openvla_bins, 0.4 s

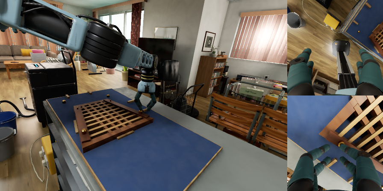R 5 55 705, -9 93 35, -100 -8 -2, 22, tips 19 -20 131, 19 18 131, -19 19 131, -19 -19 131. L -645 -316 673, -8 93 35, 97 16 -21, 112, tips 19 66 131, 19 -66 131, -19 -66 131, -19 66 131. Base. Camera 372, 8 -93 -35

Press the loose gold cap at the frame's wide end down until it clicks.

130 118 124 128 128 128 66 128 127 128 128 130 128 128 129 128 128 127 128 130 128 128 128 128 128 255 128 128 128 128 128 128 128 128 128 128 128 128 128 128 128
